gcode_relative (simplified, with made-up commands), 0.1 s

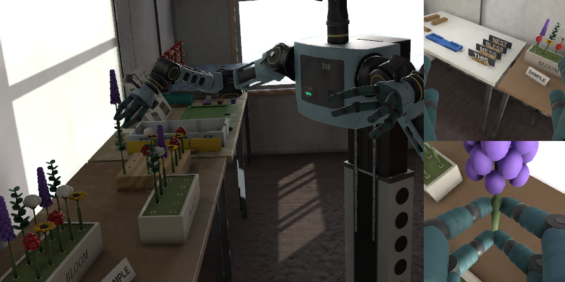R 601 -388 305, 78 2 -62, 3 -100 0, 3, tips 19 -8 130, 19 11 131, -19 4 131, -19 -6 130. L 376 429 436, 96 -14 -23, -11 -99 13, 112, tips 19 66 131, 19 -66 131, -19 -66 131, -19 66 131. Base. Camera 1160 1296 752, -44 -85 -29, -87 48 -8

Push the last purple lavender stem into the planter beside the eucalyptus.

T1 G91 G1 X0.0 Y0.0 Z0.0 A0.0 B0.0 C0.0 S0.0
M100 (base) 11.4 24.8 -1.4
